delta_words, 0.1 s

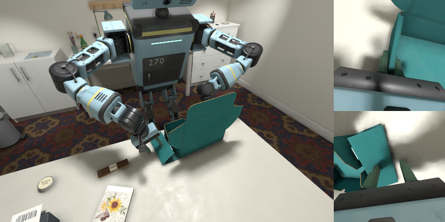R -70 559 451, 33 93 15, -86 36 -36, 50. L 229 567 573, 23 85 -47, -90 1 -43, 9. Base. Camera 1391, -2 62 79, 100 2 0

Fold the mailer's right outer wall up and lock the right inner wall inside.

R left 3 up 16 near 3 tipnear 1 tipleft 2 open 40 L left 3 down 15 away 1 tipnear 1 cw 1 tipright 1 close 3 B500500500
